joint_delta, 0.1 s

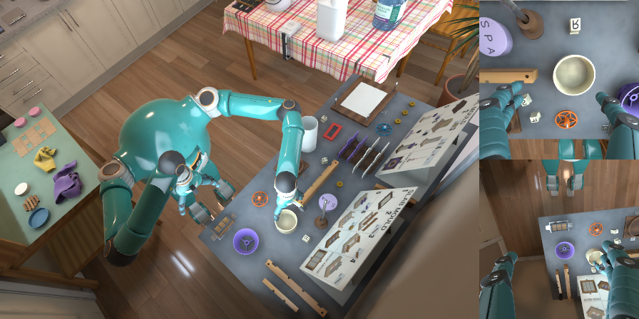R joints 120 48 -45 111 115 -115 9, 367 -61 337, 0 0 -100, 0 100 0, 126, tips 0 -75 146, 12 74 147, -12 74 147. L joints 99 58 -67 92 -91 92 -34, 549 172 109, -1 0 -100, 0 -100 0, 114, tips 0 66 145, 12 -65 147, -12 -65 147. Torso joints 404. Base. Camera 836 -91 1173, -48 23 -85, 67 72 -18

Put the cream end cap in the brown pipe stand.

R500500500500500500501500 L495450487465475481511501t500500500i500500500m500500500
